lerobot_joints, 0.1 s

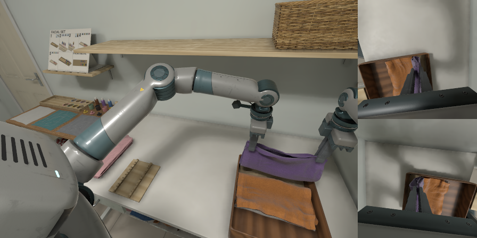R joints 108 21 -108 52 110 -83 -87, 814 -219 1036, 13 6 -99, -90 -42 -14, 8. L joints 116 4 -114 69 114 -79 -6, 709 -9 1035, 13 6 -99, 89 43 15, 16. Torso joints 642. Base. Camera 148 -208 1533, 55 64 -54, 73 -68 -7
{"right_j1.pos": 108.1, "right_j2.pos": 21.2, "right_j3.pos": -108.3, "right_j4.pos": 51.7, "right_j5.pos": 109.8, "right_j6.pos": -83.4, "right_j7.pos": -87.2, "right_grip.pos": 6, "left_j1.pos": 116.0, "left_j2.pos": 4.0, "left_j3.pos": -114.4, "left_j4.pos": 69.2, "left_j5.pos": 113.9, "left_j6.pos": -79.4, "left_j7.pos": -6.2, "left_grip.pos": 12, "t1.pos": 641.7, "forward.pos": 0.0, "left.pos": 0.0, "turn_left.pos": 0.0}

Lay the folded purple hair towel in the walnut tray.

{"right_j1.pos": 107.0, "right_j2.pos": 23.6, "right_j3.pos": -109.0, "right_j4.pos": 56.8, "right_j5.pos": 108.8, "right_j6.pos": -80.6, "right_j7.pos": -84.9, "right_grip.pos": 4, "left_j1.pos": 114.9, "left_j2.pos": 4.1, "left_j3.pos": -115.5, "left_j4.pos": 72.4, "left_j5.pos": 112.9, "left_j6.pos": -76.5, "left_j7.pos": -3.3, "left_grip.pos": 8, "t1.pos": 642.1, "forward.pos": -0.1, "left.pos": -0.1, "turn_left.pos": 0.0}
